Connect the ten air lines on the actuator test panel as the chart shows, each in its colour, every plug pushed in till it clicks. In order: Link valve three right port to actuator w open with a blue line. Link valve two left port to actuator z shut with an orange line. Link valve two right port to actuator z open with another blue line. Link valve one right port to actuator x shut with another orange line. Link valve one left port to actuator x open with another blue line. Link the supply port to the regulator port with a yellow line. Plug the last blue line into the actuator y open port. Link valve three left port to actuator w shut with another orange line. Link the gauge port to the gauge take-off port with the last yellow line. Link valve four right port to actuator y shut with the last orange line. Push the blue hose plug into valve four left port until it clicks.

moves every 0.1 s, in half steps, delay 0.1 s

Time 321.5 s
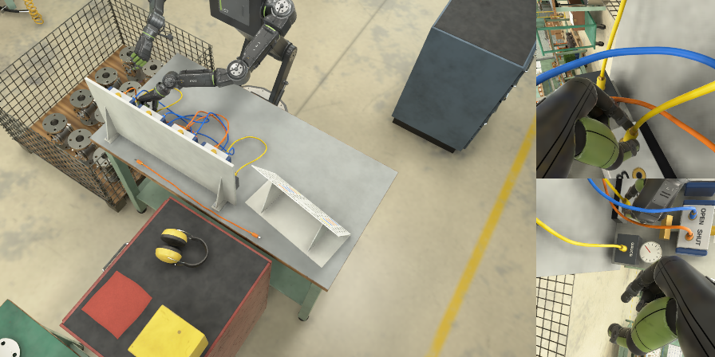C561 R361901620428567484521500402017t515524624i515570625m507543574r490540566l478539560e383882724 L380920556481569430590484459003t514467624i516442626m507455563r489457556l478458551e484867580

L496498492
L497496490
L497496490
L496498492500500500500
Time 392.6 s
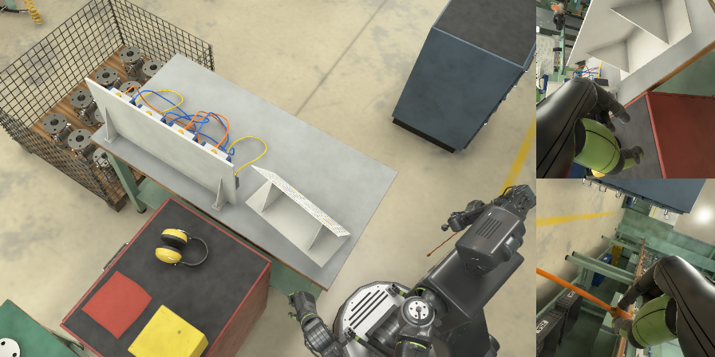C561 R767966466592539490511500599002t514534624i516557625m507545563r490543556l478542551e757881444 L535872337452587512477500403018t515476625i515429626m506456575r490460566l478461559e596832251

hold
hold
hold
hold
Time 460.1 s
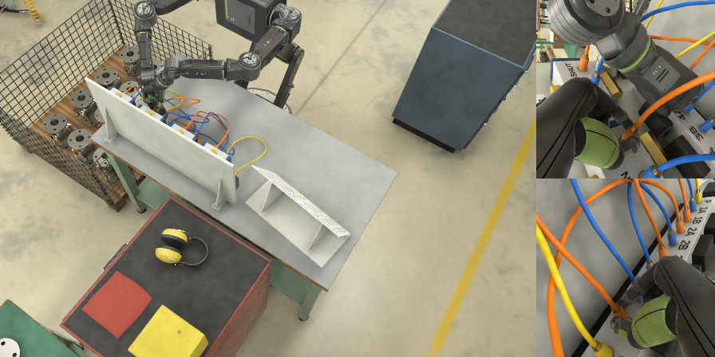C561 R388919546452580464582525448003t516534624i517557626m506545563r490543556l478541551e381850645 L398879539488581442582475448001t516464624i517441626m507455562r490457556l478458551e495837562

hold
hold
R500500500490496507500e496494504 L502498498494502504500e506494496
R500500500481494513500t503530487i505470485 L502498498488504507500t503472488i505529486
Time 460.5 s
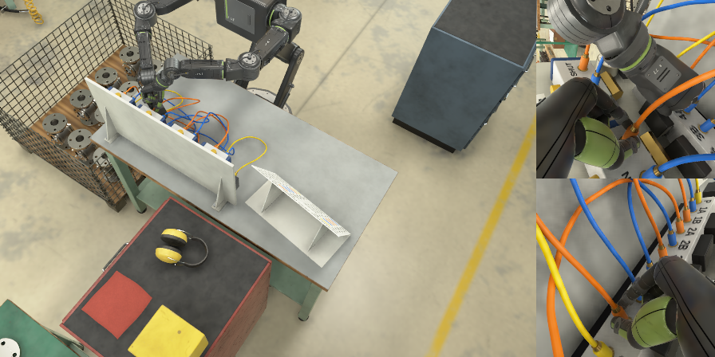C561 R388919546452580463582525448003t516534624i517557626m506545563r490543556l478541551e381850645 L397879539488581442582475448001t516464624i517441626m507455562r490457556l478458551e495837563

R498498496483494511500t503530486i505469484 L498498494490504507500t503472487i505530485
R495498490 L495498488494502506500
R491498485496498502500 L491496481t502471487
R489496481 L489496477
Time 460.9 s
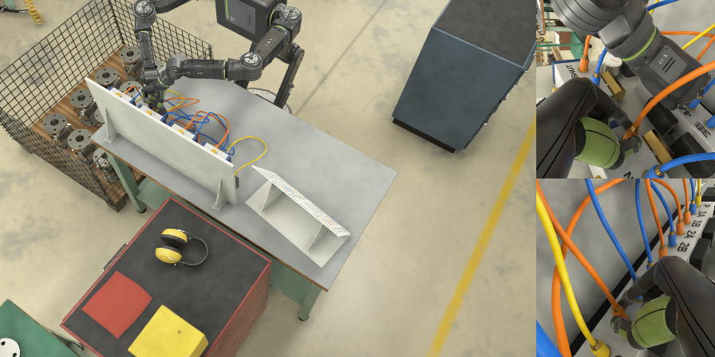C561 R388919545449573455582525449002t516534624i517557626m506545563r490543556l478541551e380849647 L397879539484577438581475448001t519465624i516442625m507455562r490457556l478458551e497837562

R485498477 L487498473
R483498475 L488500471t497471487i505528486
R485498479 L489502473
Rt500529487i505468483 Lt495471487i505528486
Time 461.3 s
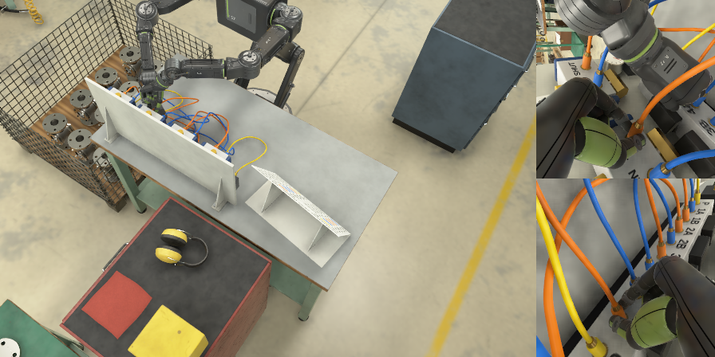C561 R387919544449573454582525449002t519534624i517557626m506545563r490543556l478541551e382851645 L396879537484577438581475447001t524465624i516443625m507455562r490457556l478458551e494837563

hold
hold
Lt501478490i504522488
hold
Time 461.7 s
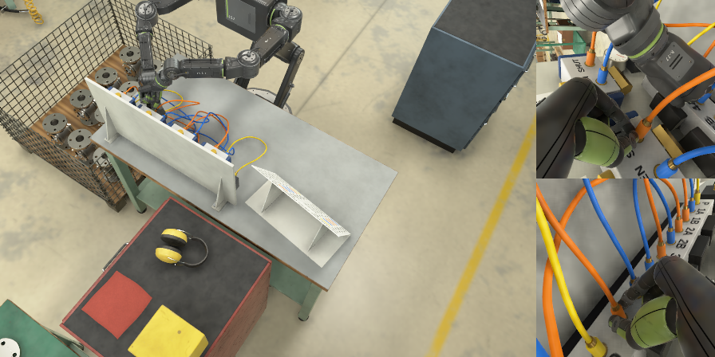C561 R387919544450573454582525449002t519534624i517556626m506545563r490543556l478541551e382851645 L394877536483576437582475448000t518459622i517449623m507455562r490457556l478458551e494837564

Lt501478489i504523487
Lt501482492i504519490m500500502r500500501l500500501
Lt499497498i501504497r500501504l501501504
Lt498513502i499487502m499501506r500503505l501502506
Lt498517502i498482502m499501509r500501505l501502506
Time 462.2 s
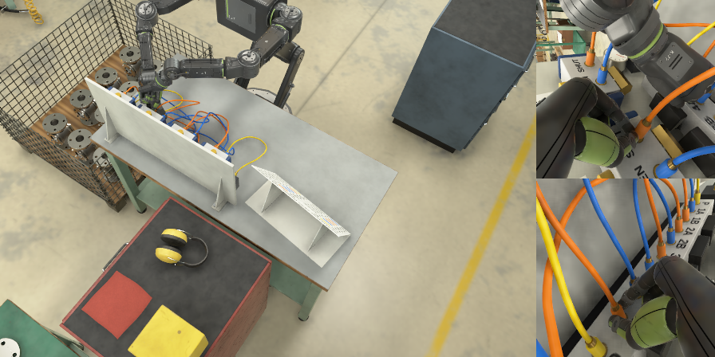C561 R387919544449573454582525449002t519533624i517556626m506545563r490543556l478541551e382851645 L395877536483576437582475448000t517459622i517448623m507455564r490458559l478459553e494837564

Lt497519503
Lt497519503i497485502m500500505r500500502l500501503
Lt496514502i497486502r500500502l500500502
Li497486502m500500502
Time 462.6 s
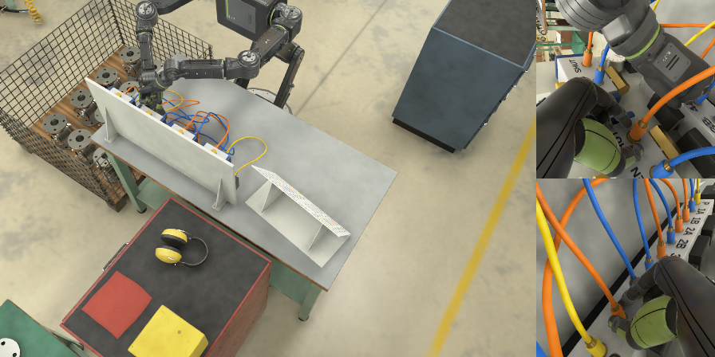C561 R387919544449573454582525449002t519533624i517556626m506545563r490543556l478541551e382851645 L395878536483576438581475448014t518475624i516437624m506456573r490459563l479461559e494837563

Lt495508500i497486502r500500502
Lt494505500i497487502
Li497487502
Lt497493499i499499500m500500499
Lt499484497i501509498m500500497r500500498l500500498
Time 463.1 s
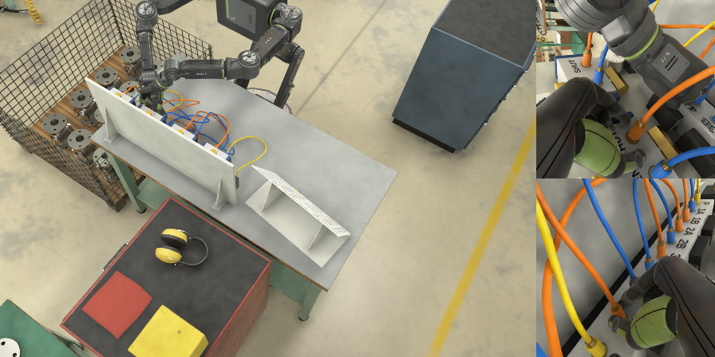C561 R387919544449573454582525449002t519533624i517556626m506545563r490543556l478541551e382851645 L395879536483576438581475448022t517481625i516432625m506456575r490459565l479461560e494838563

Lt500476494i502517495r500500497l501500497
Lt500479494i502518494m500500497
Lt499488497i501511497m500500497r500500497l501499497
Lt498495499i500502500m500500497r500500497
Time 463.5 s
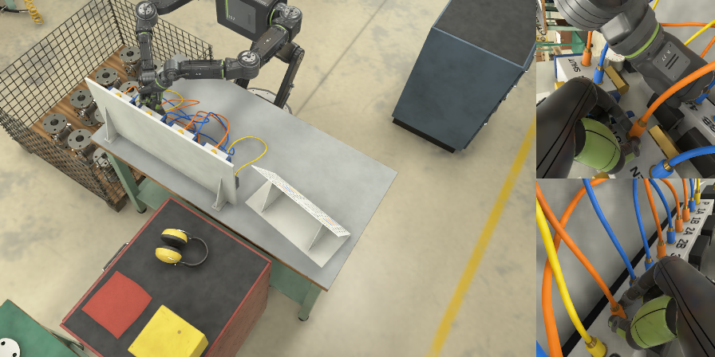C561 R387919543450573454582525449002t520533624i517556626m506545563r490543556l478541551e382851645 L395879536483576437581475448001t518466622i517443622m506456571r490459563l479461557e494838563

L501504490i500501501m500500497l500500498
L502504494496500502500t497498500i499499501m500500497r500500497l500500498
L504506498492502506500t497501500i499497501m500500497l500500498
L510506505490504507500t498503501i499496501m500500497r499499498l500499498
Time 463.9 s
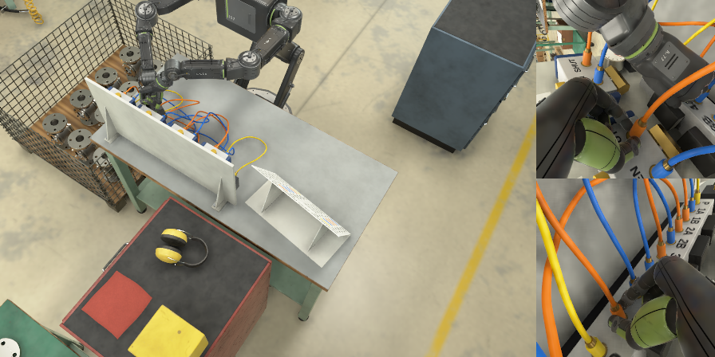C561 R387919543450573454582525449002t520533624i517556626m506545563r490543556l478541551e382851645 L395879536482575436582475448002t517466622i517442623m506456567r490459559l479460554e494837563

L511506511488504507500t499501501i499498501
L513504515488506507500i499499501m500500501r500499501l500500501
R489498487 L511502513490506505500t499506501i499494501m500501505r500501505l500501504
L509502511492504506500
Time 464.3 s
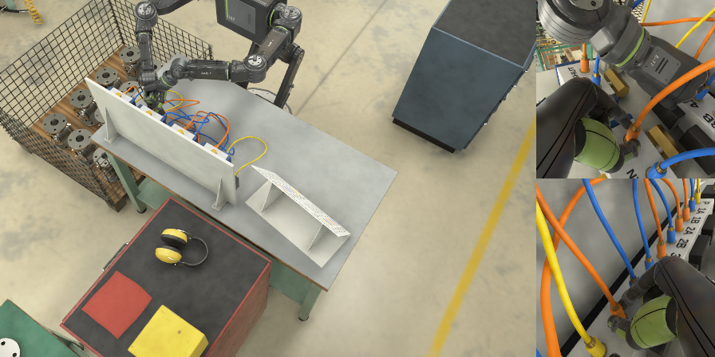C561 R386919543450573455582525449003t520533624i517556626m506545563r490543556l478541551e381851645 L397879538476567430581474447005t516468623i515439625m506456566r490459558l478459553e500838560

L506502506
Lm500500502r500500502l500500502
Lm500500502r500500502
Lt500495500i500504500m500500504r500500503l501501503
Lt500495500l501501502
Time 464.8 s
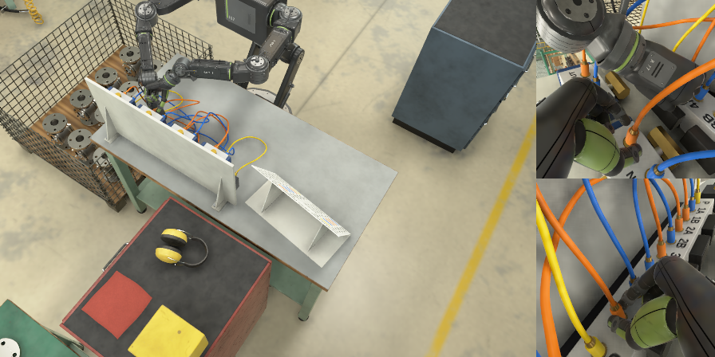C561 R386919543450573454582525449003t520533624i517556626m506545563r490543556l478541551e382851645 L398879540474565428581474447014t515473624i515433625m506457571r490460564l478460558e503838558

Li500504500
Lt500497500i500505500
Lt500497500
Lt500497500i500505500
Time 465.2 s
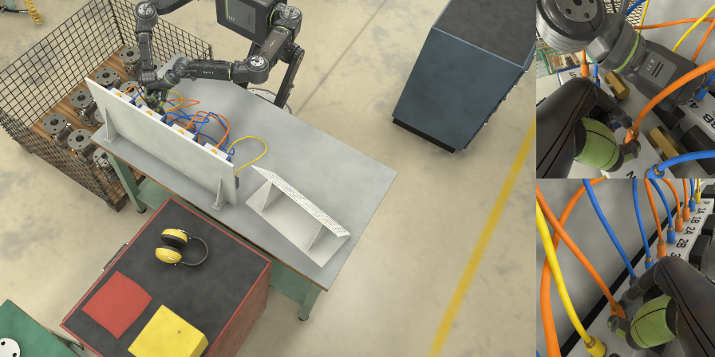C561 R386919543450573454582525449003t520533624i517556626m506545563r490543556l478541551e382851645 L398879540474565428581474447005t515468624i515439625m506457574r490460566l479461560e503838558

Lt500496500i500505500
Lt500498499i500503499
Lt501494498i501507497m500500498r500500499l500500498
Lt501489496i502511495m500500497r500500497l501500497
Lt501488496i502512496m500500497
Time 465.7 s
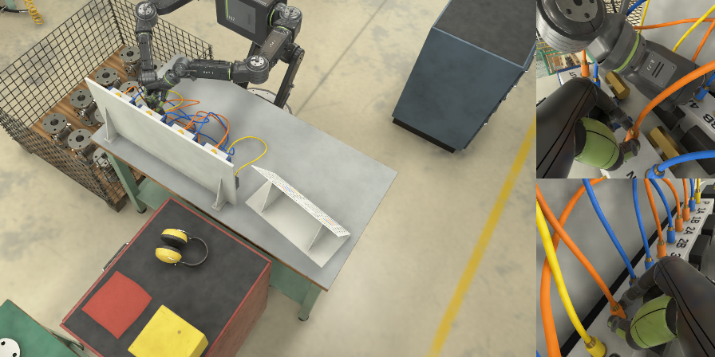C561 R386919543450573454582525449003t520533624i517556626m506545563r490543556l478541551e382851645 L398879540474565428581474447003t515467624i516441625m507457573r490460565l479461559e503838558

Lm500500497r500500497l501499497
Lm500500497r500500497
Lm500500497l500500498
Lt502489497m500500497r500500497l500500498
hold
Lm500500497r500499497l500499498
L500500496
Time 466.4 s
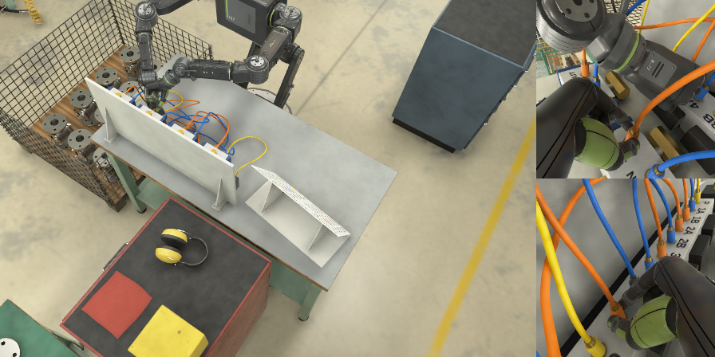C561 R386919543450573454582525449003t520533624i517556626m506545563r490543556l478541551e382851645 L398879540474565428581474447002t515466624i516442625m507456567r490460559l479460554e503838558

L500500494m500500497l500499498
Lm500499498r500499498
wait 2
R489498487 L498500494t502481493i504519492r499499500l500499500
R487498485 L496500492t503472488i505527487
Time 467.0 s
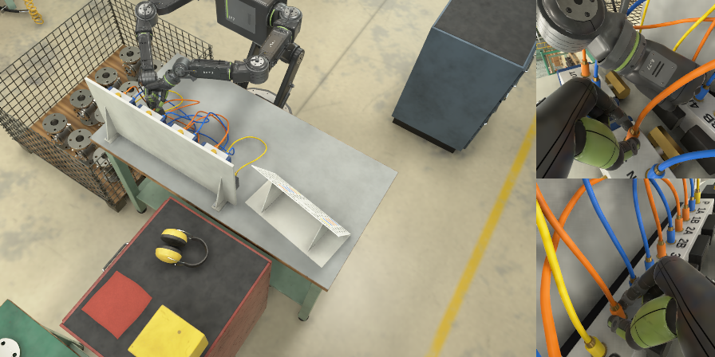C561 R386919543450573454582525449003t520533624i517556626m506545563r490543556l478541551e382851645 L398879540474565428581474447002t515466624i516442625m507455564r490459556l478459551e503838558

L495500486t503472487i504528486
R485498483 L491500481t503472487i503529485m500500499r500499500
R483498479 L487502473i504528486r500499499e490498505
R481498477 L489510473t503480491i504521489e488498507
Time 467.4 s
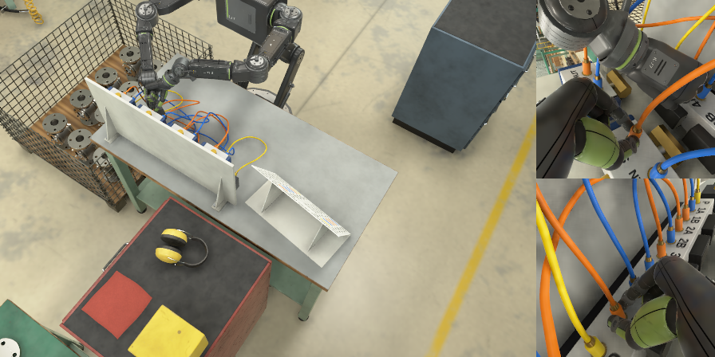C561 R386919543450573454582525449003t520533624i517556626m506545563r490543556l478541551e382851644 L397878539473565428581475447000t515458621i517448623m507455563r490458556l478458551e502838559

L493512478t504487495i503515493
Lt502505504i499493503m499501512r500503510l501503508
Lt502503504
hold
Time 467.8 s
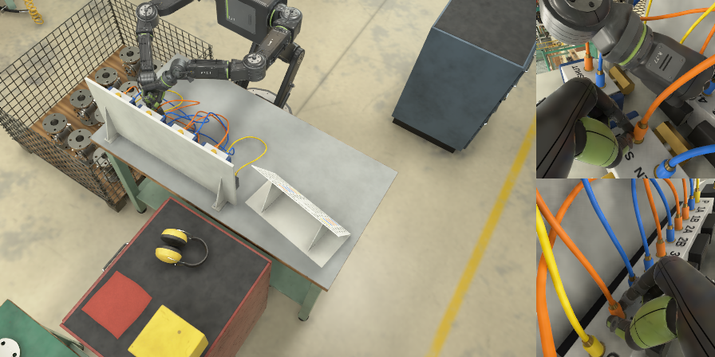C561 R386919542450574454583525449003t521532624i517555625m506545563r490543556l478541551e382852644 L395878537473565428581474447000t514457621i517447624m507456565r490458558l478459553e500837560

L501512484t502513503i499494500m500500502r500500502
Lt502525501i499489499r500500501
Lt502529501
Lt502530501
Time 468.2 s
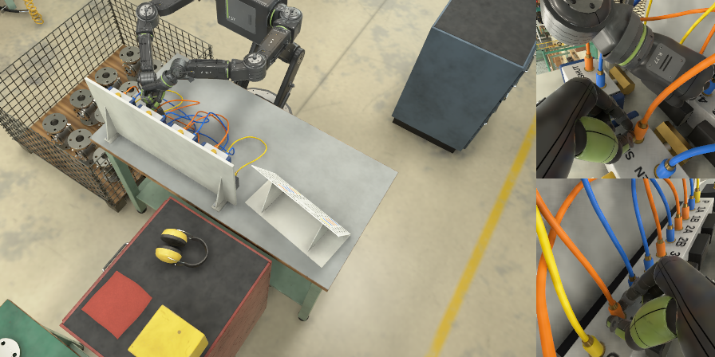C561 R386919542450574454583525449003t521532624i517555625m506545563r490543556l478541551e382852644 L395878537473564428581474447000t514459622i516438625m506457574r490460566l479461559e500837560

Lt500519500i499495501
Li499495501
Lt499490500i500503500r500500499
Lt500473497i502514496m500500497r500500497l500499498
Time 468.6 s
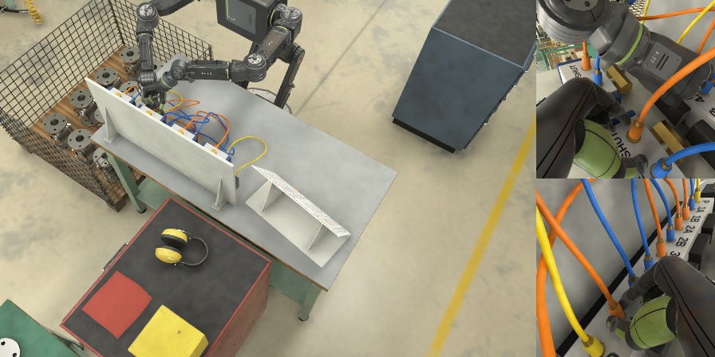C561 R386919542450574455583525449003t521532624i517555625m506545563r490543556l478541551e382852644 L396879536474565429581474447029t517489623i516433625m506457574r490460566l479461559e500837560

Lt501463492i503524491l501500497
Lt501469490i504523490m500500497r500500497l501500497
Lt497511503i498487503m500500502r500500502l500500502
Lt497514504i498484504r500500502l500500502
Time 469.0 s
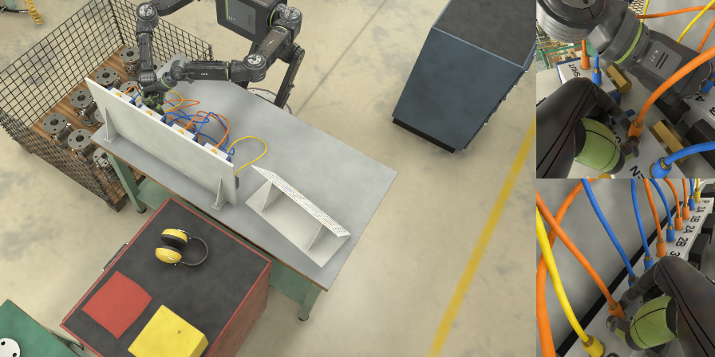C561 R386919542450574455583525449003t521532624i517555625m506545563r490543556l478541551e382852644 L395879536474565428581474447000t518464621i517443622m506457571r490460563l479461557e500838560

L500504494500500500500t496517504i495483503m500499503
Lt496514503i497491502r500499501l500500501
Lt496510502i498494501
Lt497501500i499501500
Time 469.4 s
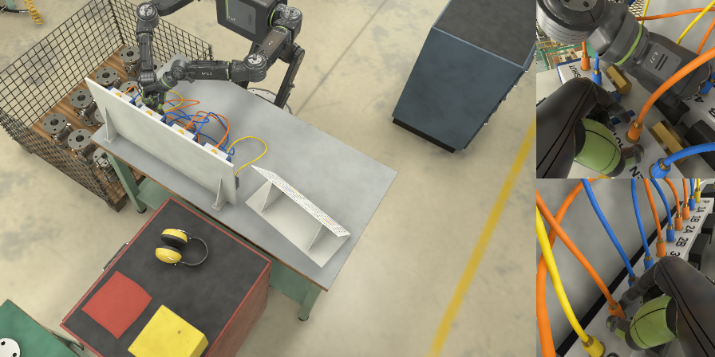C561 R386919542450574455583525449003t521532624i517555625m506545563r490543556l478541551e382852644 L396879536474565428581474447019t517477625i515429626m506456574r490460565l479461559e500838560

Lt498491499i500506499
Lt499485497i501511498m500500497r500500497l500500498
Lt499482496i501515497l501500497
Lm500500497r500500497
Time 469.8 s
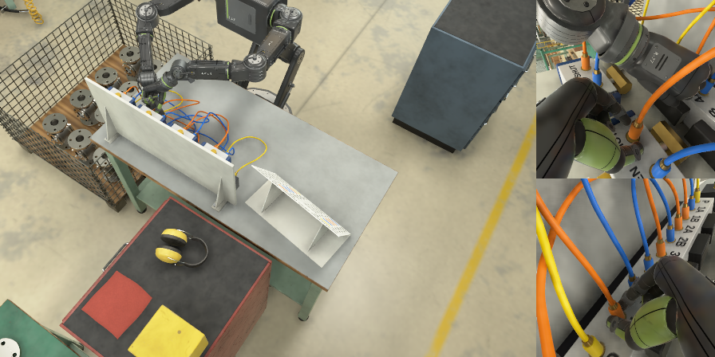C561 R386919542450574455583525449003t521532624i517555625m506545563r490543556l478541551e382852644 L396879536474565428581474447008t517469624i516436625m506456572r490459564l478461558e500838560

L500504494t499495499i500503499m500500497r500500497l501499497
L502504500t498504501i499494501m500500497
L506504506i499493501r500499498
L509504511m500500501r500500501l500500501
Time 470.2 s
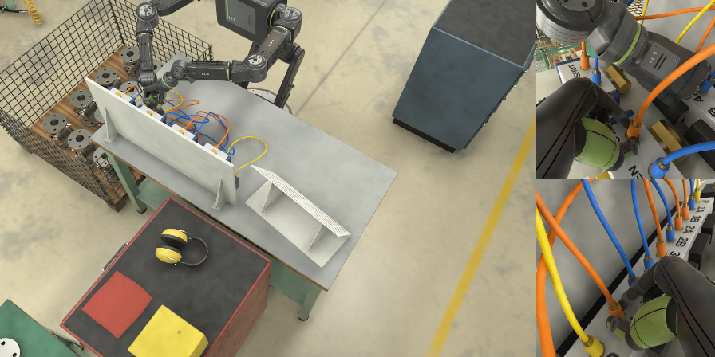C561 R386919542450574455583525449003t521532624i517555625m506545563r490543556l478541551e382852644 L396879537474564428581474447005t516466623i516437624m506456569r490460561l479460555e501838559

L509502511t500506501m500500502r500500502l500501502
L508502506
Lm500500502r500500502l500500502
L500502498m500500502r500500502l500500502
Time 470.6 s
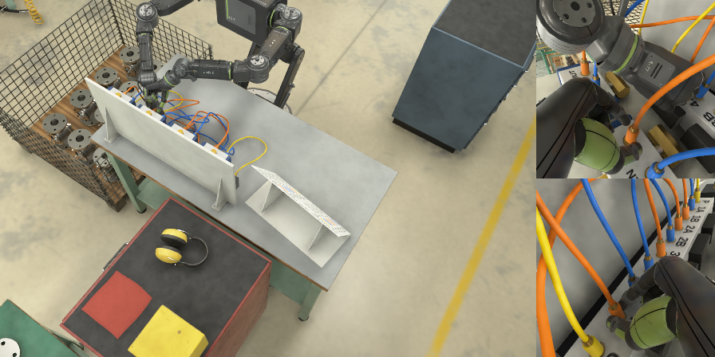C561 R386919542450574455583525450003t521532624i517555625m506545563r490543556l478541551e382852644 L398879539474564428581474447013t515473624i515433625m506456570r490459563l479461557e503837558

Lm500500502r500500502
Lt500494500i500503501m500500503r500500502l500500502
hold
Li500504500
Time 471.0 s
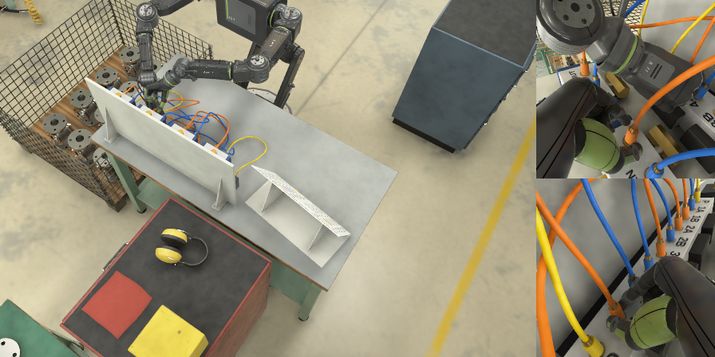C561 R386919542450574455583525449003t521532624i517555625m506545563r490543556l478541551e382852644 L398879539474564428581474447011t515471625i515434626m507457573r490460565l478461559e503837558

Lt500495500i501507500
Lt500495500
Li501506500
Lt500497499i500504499
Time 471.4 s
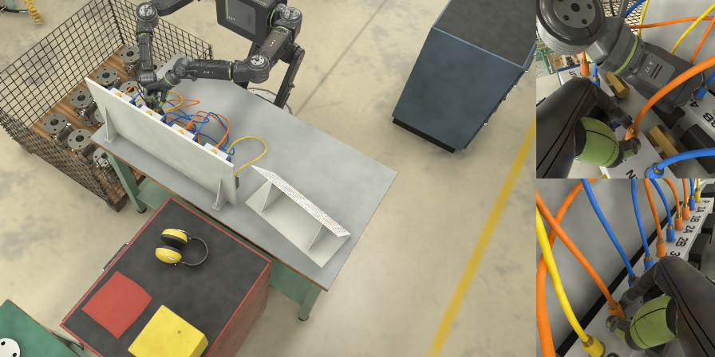C561 R386919542450574455583525449003t521532624i517555625m506545563r490543556l478541551e382852644 L398879539474564428581474447003t515466625i516439626m507456574r490460566l478461560e503837558

Lt500492497i501509497m500500498r500500499l501500499
Lt501487495i502513495m500500497r500500497l501500497
Lt501487495i502513495m500500497
Lt501486495i502514495m500500497r500500497
Lm500500497r500500497l500500498
Lm500500497l500500498
Lt501487496m500500497r500500497l500500498
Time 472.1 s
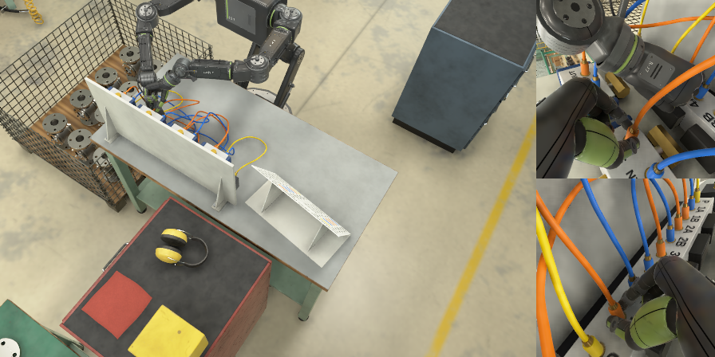C561 R386919542450574455583525449003t521532624i517555625m506545563r490543556l478541551e382852644 L398879539474564428581474447001t515465624i516441625m507456569r490460561l479460556e503837558

Lm500500497r500500497l500499498
hold
Lm500500497r500499498l500499498
L498504494
hold
Lm500499498r499499499l500499498
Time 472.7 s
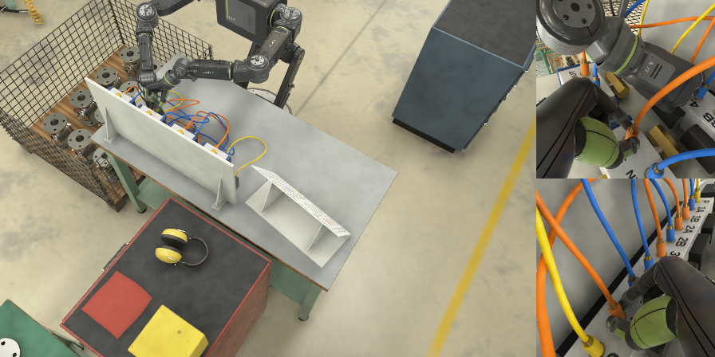C561 R386919542450574455583525449003t521532624i517555625m506545563r490543556l478541551e382852644 L398879539474564428581474447002t515465624i516441625m507456565r490459558l478459553e503837558

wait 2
R483498483 L498502494t503479492i504521492r500499500l500500501
R483498481 L496500492t504470487i506529486m500500501l500500501
R481498481 L493500486t504469486i505530485r500499499
L489502481m499500500l501500499
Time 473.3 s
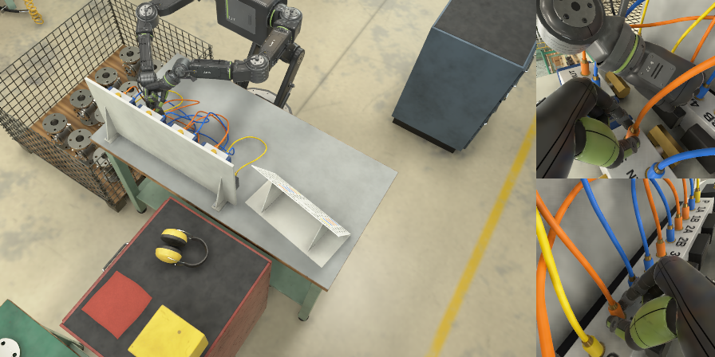C561 R386919542450574455583525450003t521532624i518555625m506545563r490543556l478541551e382852644 L398879539474565428581474447001t516464624i517441625m507455563r490457557l478458552e503837559

R479498479 L485502473m500500499
R479498477 L484504469t502470486
hold
hold
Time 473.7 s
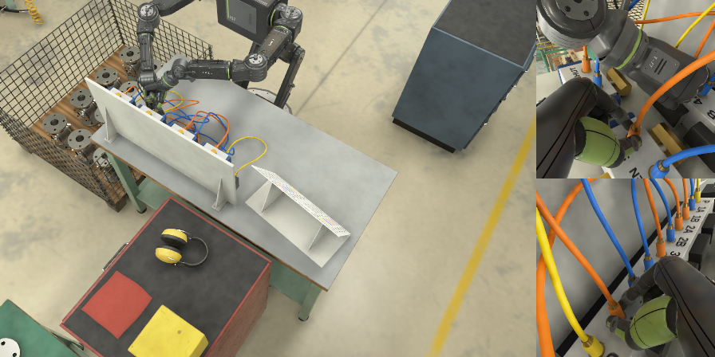C561 R386919542450574455583525450003t522532624i518555625m506545563r490543556l478541551e383853643 L396879538474565429581474447000t519464624i517442625m507455563r490457556l478458551e500838560

L491506479
hold
Rt497530488i504472485 Lt500472487i504528486
R485498485496502504500t497527490i504474487 L495506484t499474489i503525488
R490498493t496526490i503476488 L499506490t499476490i503524489
R494496500t496524491i503477489 L500506494t499477491i503523490
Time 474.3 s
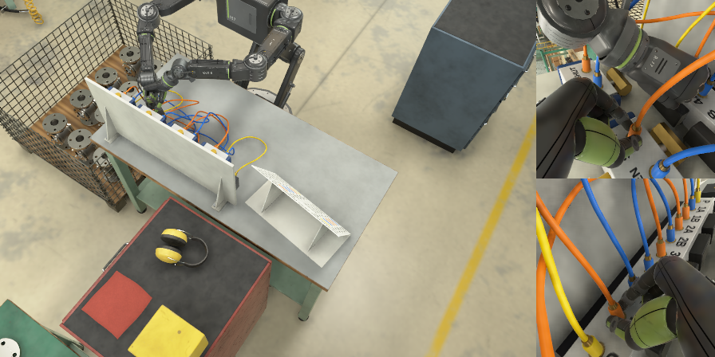C561 R386919542449573455582526449003t522532624i517555625m506545563r490543556l478541551e383853643 L396879537474565429581474447000t519464624i517442625m507455563r490457556l478458551e500838560

R498496506t497524492i504478490 L504506498t499478491i503522490
R500496506t497523492i503478490 Lt499479492i502521491
Rt498522492
Rt499521493i504478491 Li504520492
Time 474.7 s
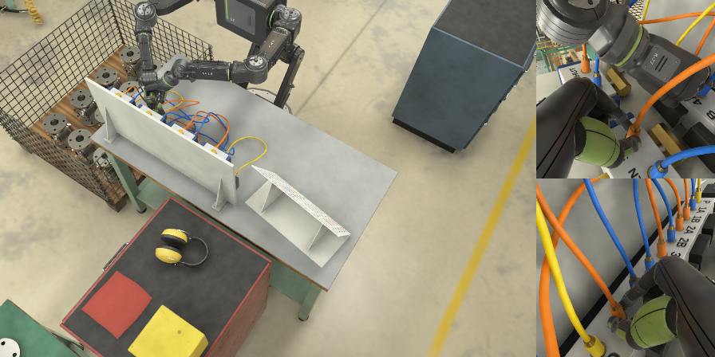C561 R386919543449572454582526449003t519532624i516556626m506545563r490543556l478541551e381851645 L397879538474565429581474447001t518464624i516442625m507455562r490457556l478458551e502837559

hold
Rt499520493 Lt500480492
R498498500i504478490
R498498498t499515495i502483493 L500506494t500485495i500516494
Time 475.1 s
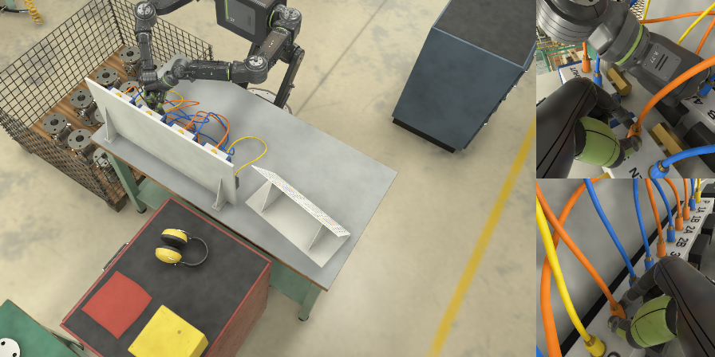C561 R386919543449572454582525449003t519533624i516557626m506545563r490543556l478541551e381851646 L396879538473565428581475447001t519464624i519441626m507455562r490457556l478458551e502837559

R496498496t500505499i501494498 L498506492t500495498i500505498
Rt500499500i500501500 L498506492t500501500i500499500
R496498496t500497500i500503500 Lt500503500i501497500
R498496498t500495500i500505500 Lt500505500i500495500
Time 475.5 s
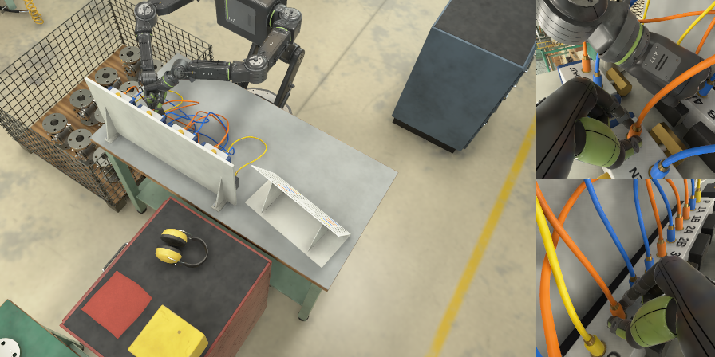C561 R386919543449572454582526449005t520532625i516558626m506545563r490543556l478541551e381851645 L396879537474565428581474447003t518466624i519440626m507455562r490457556l478458551e501838559

R507490510t497488499i499515499m500498503r500498504l501499503 L502498500t499510500i499490500m500501505r500502504l500501504
R521478525t497491500i499516499m500499504r500499504l500499503 L504490506t497509500i497492500m500502507r500501504l500501503
R544466545498500502500t497497500i499510499m500500506r500498507l501498506 L509476511t497505500m500502508r500502507l501502506
R559456561496504504500t498502500i500502500m500500506l500499503 L515464517i498500500m499500506l500500503
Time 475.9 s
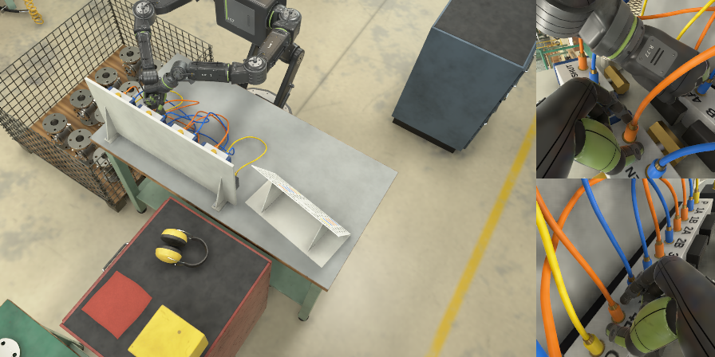C561 R387917545448572454582526449020t518522624i515569625m506544565r490541559l478540553e379849647 L396880536474565428581474447016t517474624i518431626m507456567r490459559l478459553e502838559

R568456570496512504500i500497501m500500506r500500504 L527452524i499501500m499499505r500500504l500500503e522472493
R568454572494518504500t499502500m500499505r500500502l500500502 L540444528r500500502l500500502e535462490
R552448573494516504500m500500502r500500502 L556448535502500502500i499500500r500500502
R536446578494510502500m500500502r500500502 L568456540
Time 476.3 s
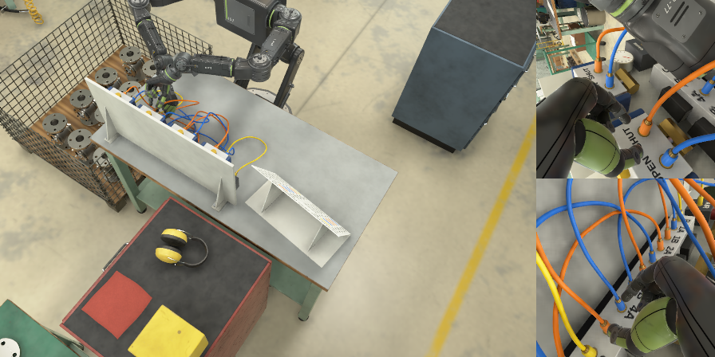C561 R400908559443569455577526442018t516524624i515570626m506544573r490541564l478539556e374844656 L401870541473564428581474447017t515476624i516431626m506456574r490459564l478460557e507831557

R520436579496502500500l501500502 L578466544r500500501l500500501
R509430581496496500500r500500501e480460571 L581474547502500500500r500500501
R504424578496492498500 L583480549502500502500e567484490
R504422574498490498500t500495500i500505500 L583482549502498502500t500506500i500495499l501501501
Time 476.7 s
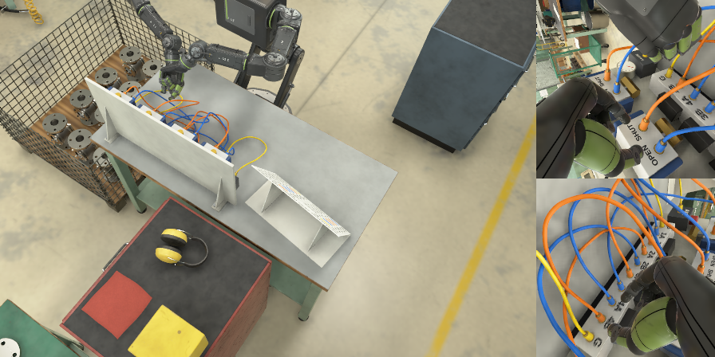C561 R404895576442566453576524439017t515524624i515570626m507544574r490541566l479539559e369839670 L416863550472565429581476447017t515476624i515430626m506456574r490460566l478460559e521827554

R502416570498490498500t500483500i500517500 L581480547t500518500i500483499
R500418570498492498500t500482500i500517500 L581480547504500500500t500518500i500482500
R498416568498492498500 L581478547
R496416570498494498500 L581474547502500502500
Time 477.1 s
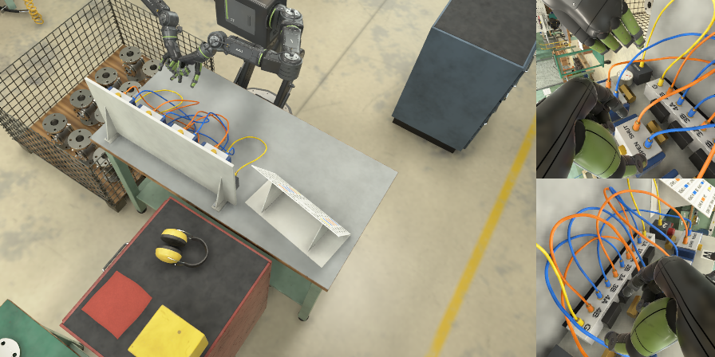C561 R405878591446566448580521444037t515511625i515584626m507544575r490540566l479539559e367831689 L433859561471565429582478447038t515490625i515416625m506456574r490460566l479461560e535824553

R492418568 L580476545
R490422566500498500500 L576478540502500500500e560484509
R489434555 L566486530
R488448543 L555492521502498500500
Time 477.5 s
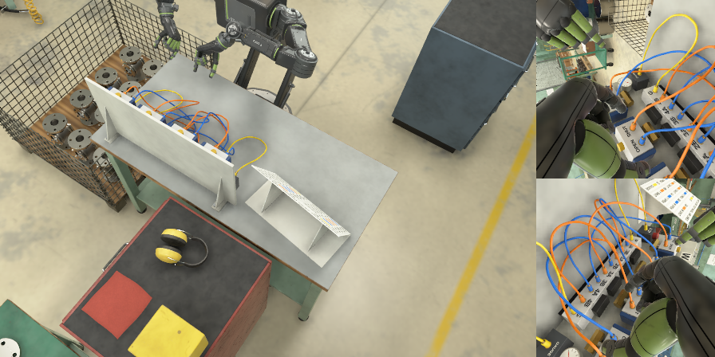C561 R403861606448565445582520446045t515505624i515587626m507544575r490540566l479539559e369829707 L450854570470565430582480446046t515495624i515412626m506456574r490460566l479461560e548822554

R488466527 L535498512
R491480516 L520498507
L508498502
hold
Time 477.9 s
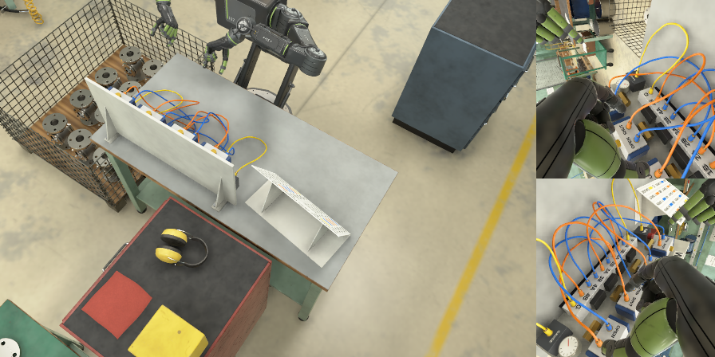C561 R400853613448565445582520446045t515505624i515587626m507544575r490540566l479539559e371830715 L458854574471565430582480447046t515495624i515412626m506456574r490460566l479461560e555822556

hold
hold
hold
hold
L504498504
